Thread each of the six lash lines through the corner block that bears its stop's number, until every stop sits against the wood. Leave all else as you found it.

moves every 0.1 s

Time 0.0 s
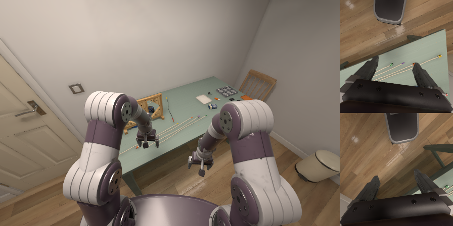C543 R540675322500600499400500507094e543552299 L468664350500600499400500507094e462552308 E504544

R500499499 L500499499
R507499504501498499500 L494498499502504501500
R517499511503495498500 L484497499505511503500
R530498517506491497500 L473495500508519506500
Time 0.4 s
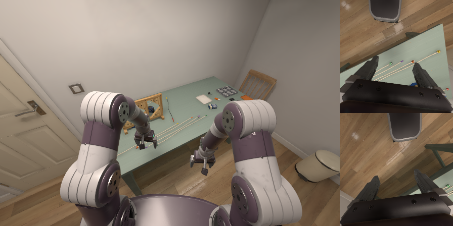C543 R545675325502600502400502502094e545552299 L463663350497600504402497518094e461551306 E504544

R541496521508488496500 L464492500510526508500
R550494520510487495500 L459490500512530509500
R554493516510487494500 L458489499513531510500
R553491509510488494500 L459488499512531510500
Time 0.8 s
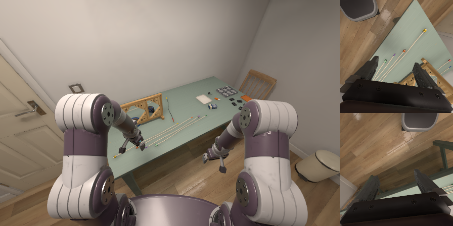C543 R565674332506599516402508484094e555552299 L447660350491597524419479555094e454546299 E504544

R552489503510488495500 L460488499512531511500
R549487498510489496500 L460487498512531511500
R546485495510490497500 L461486498512531511500
R542484492510491497500 L462484497512530512500
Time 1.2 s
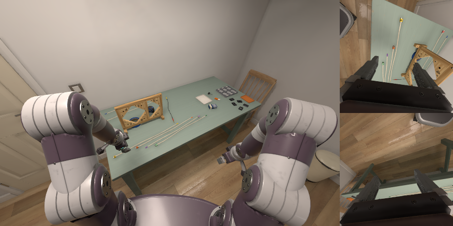C543 R584669331505595531406515470094e568549295 L431655350494590544455458579094e446543293 E504544

R539484488510491497500 L463483495513530512500
R537482485510491497500 L464482493514529513500
R536482484509492497500 L466482491514529513500
R535482484509492497500 L468481490514528514500
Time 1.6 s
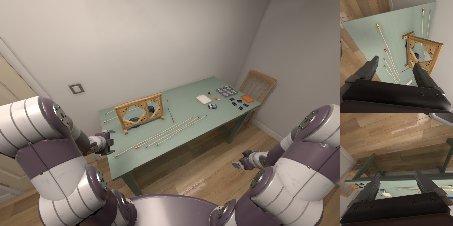C543 R599662326504590544411523461094e578546285 L417648347502579562500438579094e437542287 E504544

R534481483510492496500e513497472 L470481489514528514500
R534479481510491496500e511497470 L472481487515527515500
R535478480510491496500e512498472 L474481485515527515500
R537476478511491496500e514499473 L474480483516527515500
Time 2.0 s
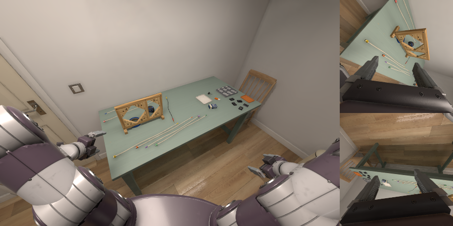C543 R614653318501582558418534454094e584544273 L406640342515565574542428555094e429542280 E504544

R537476476511490496500 L475480482516526515500
R538474474511490496500 L476480480516526515500
R537474472510490496500 L476480478516526515500
R535474471509490496500 L477481477516525515500
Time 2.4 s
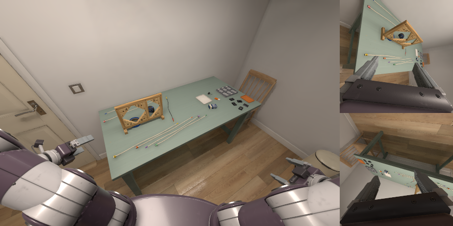C543 R629643306496572569428545448094e590545262 L396631333532552579572432516094e418545275 E504544

R532476471508490497500 L479482478516523514500
R526480476506492498500 L483485481513519512500
R519485483505494498500 L487488486509514509500
R511490492 L492493493505509505500
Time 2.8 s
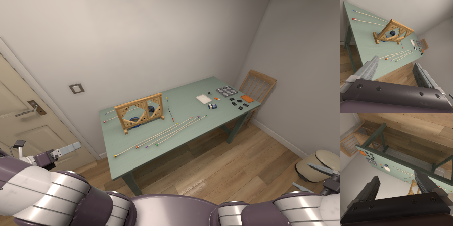C543 R639635297490566574435552445094e595548256 L389625325544545578582444486094e410549272 E504544

hold
R501499501
hold
hold
